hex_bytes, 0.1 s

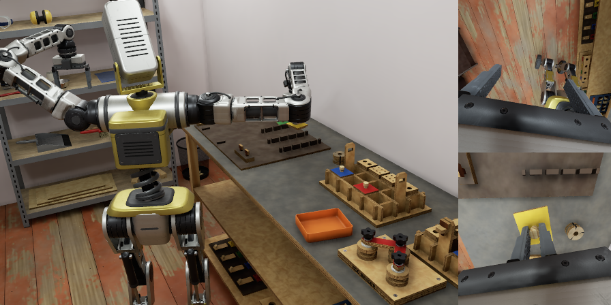R 236 680 1811, 1 100 4, 82 -3 57, 16. L -635 493 1820, 0 100 0, 100 0 1, 110. Base. Camera 1713, -2 41 91, 100 6 0

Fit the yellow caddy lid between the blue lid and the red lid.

6C28247CF7FD80E832FFB800800800800800800000800800800
